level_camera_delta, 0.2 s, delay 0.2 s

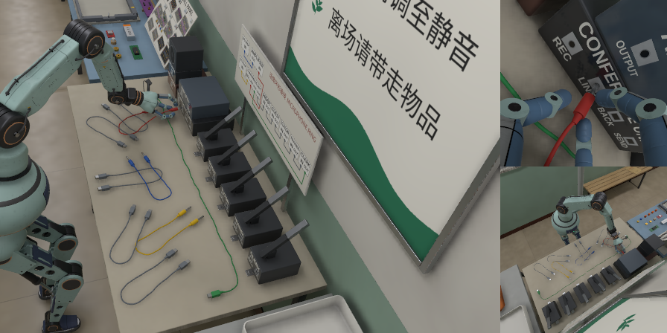R -162 1321 1705, 83 46 32, 52 -44 -73, 31, tips 0 -23 147, 20 11 146, -20 12 146. Base. Camera 1358, 9 69 72, 99 -13 0

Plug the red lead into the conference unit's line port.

R490502497503499493499t500501499i500500500m500500500 B500500500
